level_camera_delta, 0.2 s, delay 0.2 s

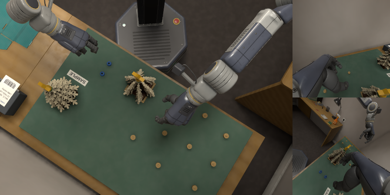R -218 874 293, 0 100 0, 92 0 -39, 60, tips 15 9 124, 24 84 125, 7 84 125, -10 40 66, -21 39 59. L 49 846 65, -41 90 13, 40 4 92, 30, tips 15 -16 125, 15 -78 126, 6 -44 74, -10 -40 66, -21 -39 60. Base. Camera 1173, 0 99 12, 100 0 0

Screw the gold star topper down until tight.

done
